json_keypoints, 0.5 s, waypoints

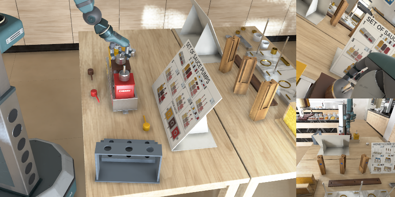R 243 -496 977, 8 2 -100, 21 -98 0, 31, tips 11 15 125, 18 78 125, 6 45 66. Base. Camera -873 -885 1723, 75 16 -64, 27 -96 7
{"arm": {"points": [233.2, -498.4, 1096.7, 237.7, -471.3, 977.1, 248.1, -521.1, 977.0], "thumb": [11.3, 15.4, 124.6], "index": [17.6, 77.8, 125.3], "middle": [6.5, 44.8, 65.5]}, "base": [0.0, 0.0, 0.000]}

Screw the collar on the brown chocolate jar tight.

{"arm": {"points": [233.4, -498.2, 1097.1, 241.0, -486.4, 977.5, 245.0, -505.9, 977.5], "thumb": [-1.3, 32.0, 124.9], "index": [31.6, 61.4, 124.3], "middle": [6.5, 44.9, 66.5]}, "base": [0.1, 0.0, 0.001]}
